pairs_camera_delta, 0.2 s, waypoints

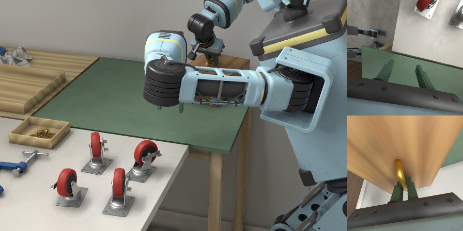R 150 -207 2188, 27 51 82, -88 -22 42, 12. L -10 -26 1773, -1 90 44, -96 -13 23, 58. Base. Camera 1748, 1 -90 -44

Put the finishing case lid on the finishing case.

R: position x=+0 y=+3 z=+0 grip=-12 | L: position x=+0 y=+0 z=+0 rotation rx=+0.0 ry=-0.1 rz=+0.1 | base forward=+0 left=+0 turn_left=+0.0
